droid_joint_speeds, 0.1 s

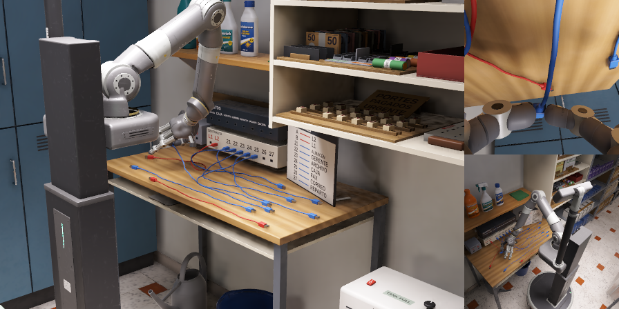R joints 11 53 29 120 -93 -26 -54, 482 308 897, 1 71 -70, -98 15 13, 7, tips 0 -18 158, 30 99 175, 0 13 161, -30 99 174. Torso joints 851. Camera -932 -1673 1544, 63 72 -27, 75 -66 0

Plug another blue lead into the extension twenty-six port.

[0.24, -0.08, 0.23, 0.17, 1.35, 0.29, -0.97, 1.00, 0.000, 0.010, -0.004, 0.000, -0.014, 0.001, 0.000, -0.010, -0.010, 0.000, -0.015, 0.009, 0.000]
